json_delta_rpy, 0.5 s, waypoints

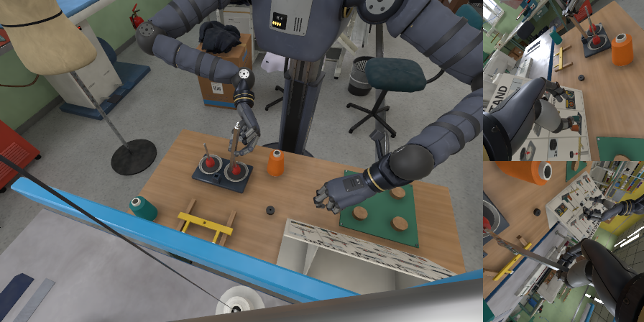R 473 20 230, 91 -12 -39, 2 97 -25, 7, tips 15 36 124, 23 58 125, 6 58 125, -10 43 56, -22 42 51. L 450 330 171, 0 0 -100, -58 82 0, 41, tips 15 -19 125, 24 -75 126, 6 -75 125, -10 -40 66, -21 -39 60. Base. Camera 804 303 758, -47 -37 -80, -55 83 -6

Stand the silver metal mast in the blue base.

{"right": {"position": {"x": -17.7, "y": -52.1, "z": 8.5}, "rotation": {"roll": -0.7, "pitch": -16.1, "yaw": 16.1}, "grip": 0.00, "thumb": {"thumb_x": 1.9, "thumb_y": 18.8, "thumb_z": -7.0}, "index": {"index_x": -1.6, "index_y": -10.3, "index_z": -4.0}, "middle": {"middle_x": -0.5, "middle_y": -9.0, "middle_z": -4.1}, "ring": {"ring_x": -0.4, "ring_y": -0.5, "ring_z": -0.3}, "little": {"little_x": 0.4, "little_y": 0.0, "little_z": -0.1}}, "left": {"position": {"x": -0.2, "y": 0.0, "z": 0.0}, "thumb": {"thumb_x": 0.4, "thumb_y": 0.5, "thumb_z": 0.0}, "index": {"index_x": 0.0, "index_y": 0.1, "index_z": 0.0}, "middle": {"middle_x": -0.1, "middle_y": -0.6, "middle_z": 0.4}, "ring": {"ring_x": 0.0, "ring_y": 0.1, "ring_z": 0.0}, "little": {"little_x": 0.3, "little_y": 0.0, "little_z": 0.0}}}
